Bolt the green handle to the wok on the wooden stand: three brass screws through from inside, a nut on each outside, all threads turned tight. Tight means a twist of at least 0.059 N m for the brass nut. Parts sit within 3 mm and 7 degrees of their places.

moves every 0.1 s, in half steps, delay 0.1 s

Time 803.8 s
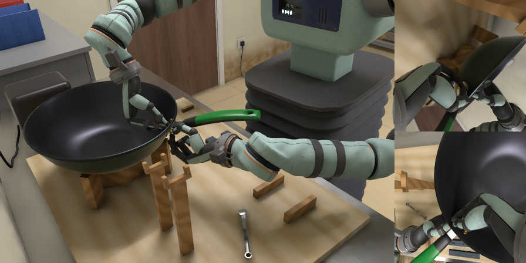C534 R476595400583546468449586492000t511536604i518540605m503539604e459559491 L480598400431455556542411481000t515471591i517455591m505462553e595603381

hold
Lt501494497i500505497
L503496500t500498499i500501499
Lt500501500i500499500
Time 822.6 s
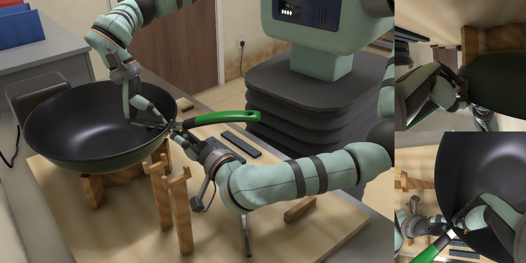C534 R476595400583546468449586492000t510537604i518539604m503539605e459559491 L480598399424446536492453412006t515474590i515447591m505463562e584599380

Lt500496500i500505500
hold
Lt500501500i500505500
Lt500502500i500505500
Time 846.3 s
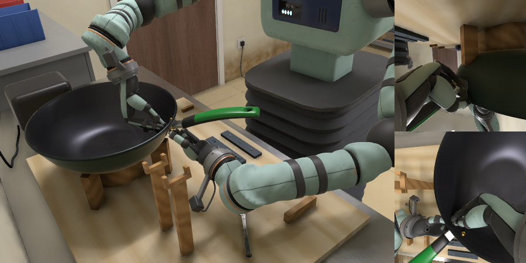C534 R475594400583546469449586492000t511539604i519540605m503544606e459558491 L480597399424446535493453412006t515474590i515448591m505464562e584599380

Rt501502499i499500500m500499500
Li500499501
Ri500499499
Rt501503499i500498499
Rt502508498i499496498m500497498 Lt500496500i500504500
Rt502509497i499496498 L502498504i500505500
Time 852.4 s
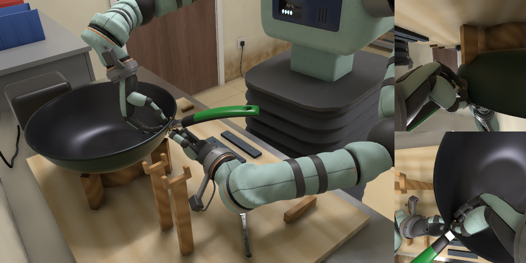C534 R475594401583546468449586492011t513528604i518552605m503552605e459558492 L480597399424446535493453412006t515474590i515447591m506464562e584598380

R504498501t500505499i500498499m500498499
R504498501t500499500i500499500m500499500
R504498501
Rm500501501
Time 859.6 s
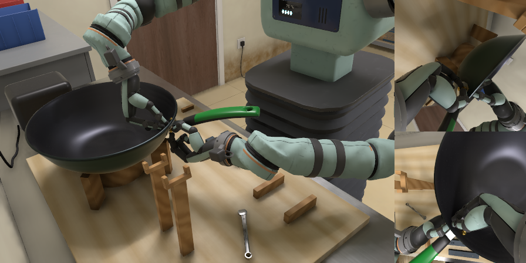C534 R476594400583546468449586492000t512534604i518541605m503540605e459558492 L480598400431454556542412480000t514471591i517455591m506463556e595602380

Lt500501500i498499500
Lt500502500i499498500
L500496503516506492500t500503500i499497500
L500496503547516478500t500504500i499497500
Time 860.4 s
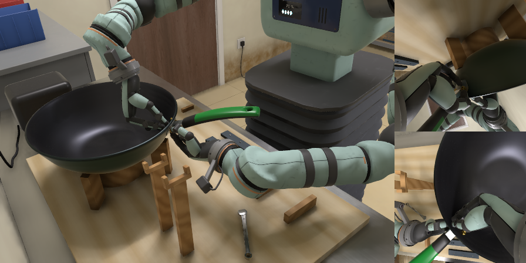C534 R476594400583546468449586492000t512534604i518541605m503540605e459558492 L480597400428446542513429431007t515475591i515449591m506464558e590600379

L502494501552524472500
L502494501524510485500
L502496501505502496500
hold
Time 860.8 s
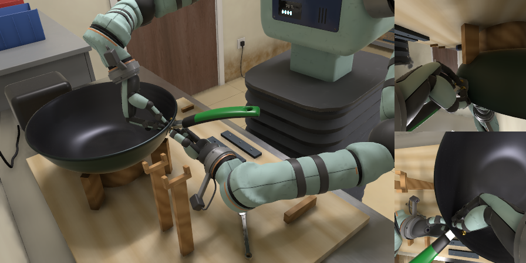C534 R476594400583546468449586492000t512534604i518541605m503540605e459558492 L480597400423446535492453412006t515474591i515448591m506463561e585598379

Li500499501
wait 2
Li500498501
L500496503
Lt500499500i500500501m499500501
L502496504t500495500i500504501
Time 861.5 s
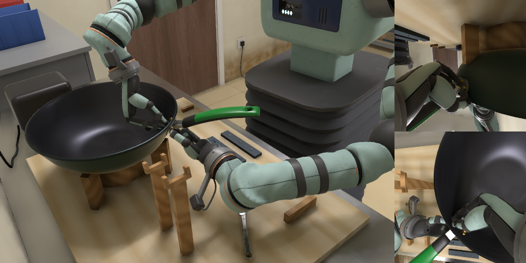C534 R476594400583546468449586492000t512534604i518541605m503540605e459558492 L480597400424446535492453412006t515474590i515448591m506463561e585598379

L501496506
Li500505500m500500501
Lt500502500i501505500
Li501505500
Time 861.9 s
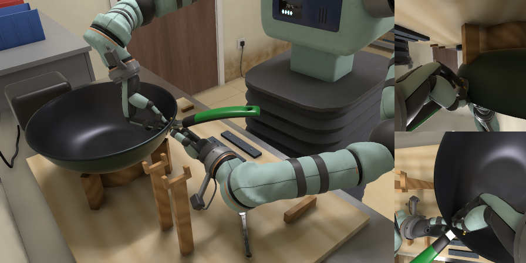C534 R476594401583546468449586492000t512534604i518541605m503540605e459558492 L480597400423446535493453412000t515471591i515452592m505464562e585598379

L502498504499500502500i501505500
L500498503476490515500t500496498i500502498m500500499e505508506
L500498500447478530500t501494498m500500498
L502498501432472536500t501493498i500502498m500500497
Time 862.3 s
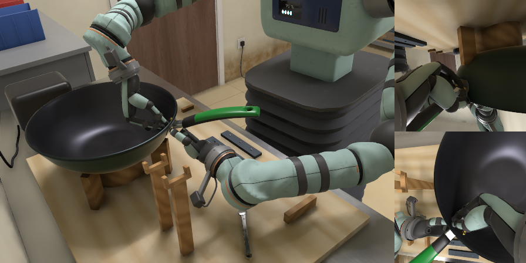C534 R476594400583546468449586492000t512534604i518541605m503540605e459558492 L480597400426445538501441419001t514473590i516455592m505464562e586599380

L502498501429472537500i501504498
L500498503428472535500t500494498m500500497
L499498502427474532500t500494497i501506497
L499496502450482522500t500493497m500500497
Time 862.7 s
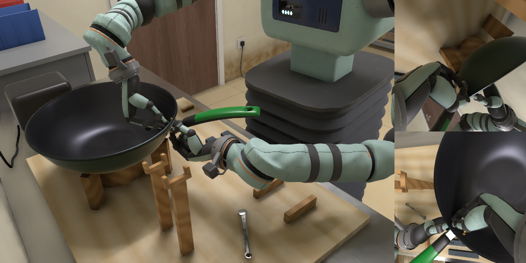C534 R476594400583546468449586492000t512534604i518541605m503540605e459558492 L480598400431451552535413464000t515471590i516455592m505464559e592602380

L500496503481494508500i501506497
hold
L502496504500500500500t500491497i501508496m500499498
hold
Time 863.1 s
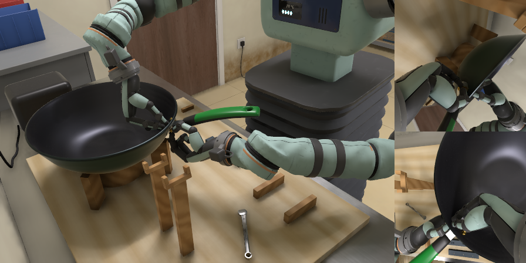C534 R476594400583546468449586492000t512534604i518541605m503540605e459558492 L480598400431454556542412480000t515471590i516455592m505463556e595602380

Lt500490496i502509495m500500498
Lt501492496i502508495m500500499
Lt500497498i501503498
L499494504t500501500i499500500m500500501
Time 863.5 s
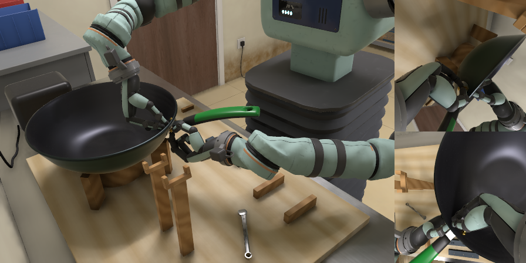C534 R476594400583546468449586492000t512534604i518541605m503540605e459558492 L480598400431454556543412480000t515470591i517454592m505463554e595602380

L500494503t500502500i499499500
L500496503504502498500t500503500i499498500
L502496504528510486500t500503500i499497500
L502496504558520474500t500504500i499495500
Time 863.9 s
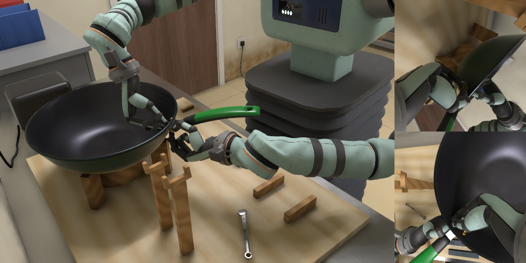C534 R476594401583546468449586492000t512534604i518541605m503540605e459558492 L480597401431452554538412471003t515473590i515452592m505463555e594602379

L502496501573526467500t500502500
L502496501574528466500i500496499m500500503
L503494502571528463500t500499500i500498500m500500505
L503494502566528463500e464494510
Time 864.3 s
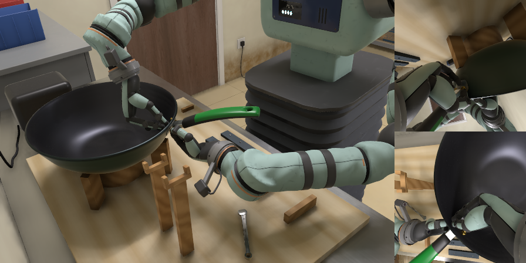C534 R476594400583546468449586492000t512534604i518541605m503540605e459558492 L480597400427445541510432427007t515475590i515448591m505463557e589600379

L502494501543518477500m500500502
L502494501515506494500i499498501
hold
hold
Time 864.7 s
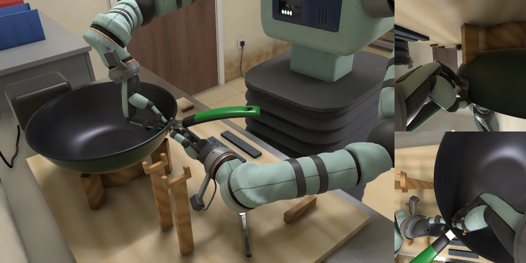C534 R476594400583546468449586492000t512534604i518541605m503540605e459558492 L480597400424446535493453412006t515474590i515448591m505463560e585599380

L501496506t500498500i500501500m500500503
L501498506500500500500t500496500i501504500
hold
L500496503t499501500i500504501
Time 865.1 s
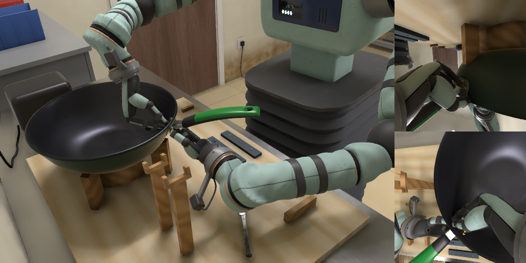C534 R476594400583546468449586492000t512534604i518541605m503540605e459558492 L480597400424446535493453412003t515472590i515450591m505463562e584600381

Lt500502500i500504501
L500496503495498504500i500505500
L500498503469488517500t500501500i501505500
L502498501443476532500t500497499i500502499
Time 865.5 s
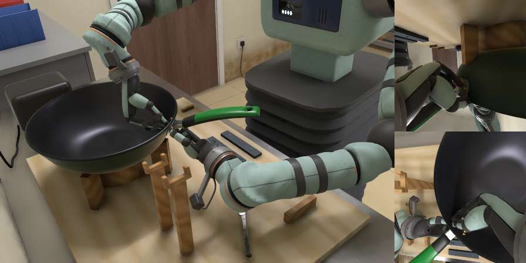C534 R476594400583546468449586492000t512534604i518541605m503540605e459558492 L480597400425445536496449414002t515474591i516455592m505463563e585600381

L502498501431472538500t501494498i501503498m500500498
L500498500428472535500t500494498m500500497
L500498500426472534500e525512507
L500496500431474531500i500504498m500500497
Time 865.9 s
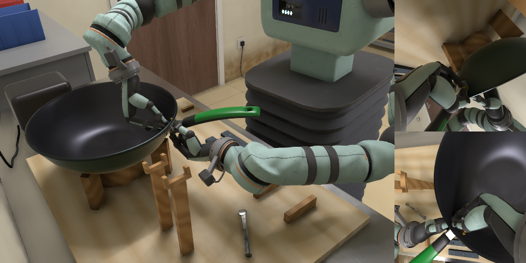C534 R476594400583546468449586492000t512534604i518541605m503540605e459558492 L480597400430449550529416454000t515472590i516455592m505463560e591602380

L502496501458484518500t500494498
L502496501485496506500i501505497m500500497
hold
Lt501493498i502507496m500500498
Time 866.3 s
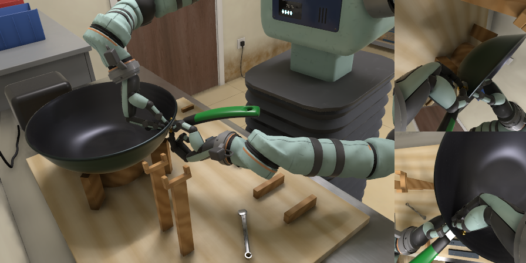C534 R476594401583546468449586492000t512534604i518541605m503540605e459558492 L480597400431455557542411481000t514471590i516455592m505463557e594603381

Lt501495498i501506497
Lt501498499i500502499m500500501
Lt500501500i498500500
L503494502t500502500i499499500
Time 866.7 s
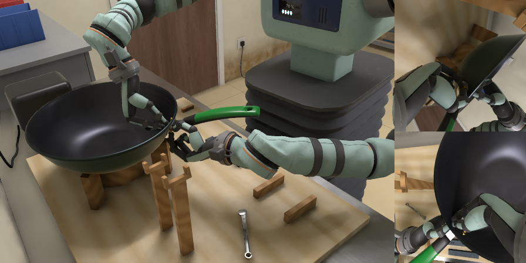C534 R476594401583546468449586492000t512534604i518541605m503540605e459558492 L480598400431455556542411480000t514471590i517455592m505463557e594603381

L503494502507502498500t500503500i499497500
L500496503533510487500t500503500
L500496503561520473500t500503500i499496500
L503496502571526466500t500501500i500497500
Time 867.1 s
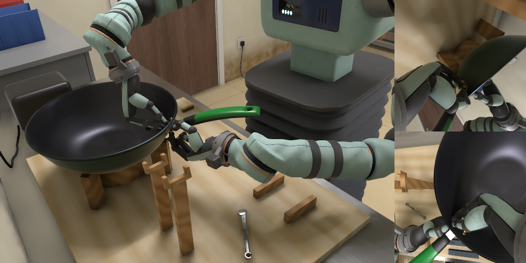C534 R476594400583546468449586492000t512534604i518541605m503540605e459558492 L480597400430449550530415456005t514475590i515451592m505463557e592602381

L503496502572528465500t500499500i499496500m500500502
L503496502571528463500m500500503
L502494501565528464500i499496500m500500502
L502494501539518479500
